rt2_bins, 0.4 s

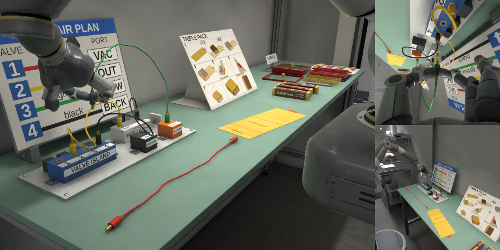R 707 76 173, 29 -65 -70, 92 40 1, 6, tips 0 -17 158, 30 94 176, 0 13 161, -30 94 177. Camera 14 598 406, 58 -75 -34, -79 -61 1

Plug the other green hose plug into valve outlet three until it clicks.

0 129 147 85 115 124 159 255 128 133 125 128 128 128 128 121 122 128 129 127
